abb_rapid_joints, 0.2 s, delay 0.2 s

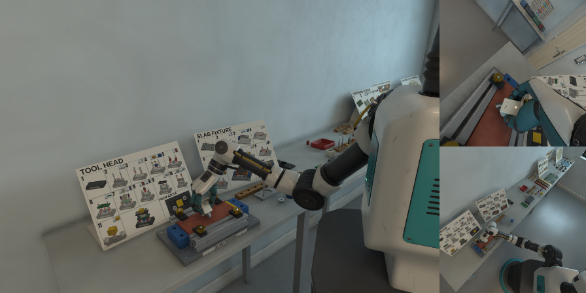R joints 28 20 85 48 -89 -59, 539 -285 109, 10 -6 -99, 49 87 0, 29, tips 14 24 124, 23 67 125, 6 69 126, -10 42 57, -22 42 52. Torso joints 461. Base. Camera 133 490 664, 37 -86 -35, -92 -38 -4
MoveAbsJ [27.5,20.1,85.3,48.4,-88.7,-58.6], vmax, fine, tool0;
g_MoveTo 28.9;
Set_thumb [14.4,24.0,124.2];
Set_index [23.4,67.2,125.3];
Set_middle [6.4,68.6,125.8];
Set_ring [-10.3,41.9,56.8];
Set_little [-21.8,41.6,51.7];
Set_torso [461.3];
Set_base [0.0,0.0,0.0];

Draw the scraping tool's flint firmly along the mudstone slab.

MoveAbsJ [21.2,14.6,95.2,36.7,-80.2,-62.9], vmax, fine, tool0;
g_MoveTo 13.3;
Set_thumb [17.4,54.0,113.2];
Set_index [21.4,52.2,120.3];
Set_middle [5.4,52.6,118.8];
Set_ring [-10.7,42.2,56.5];
Set_little [-21.6,42.1,51.0];
Set_base [-0.1,-0.1,0.0];
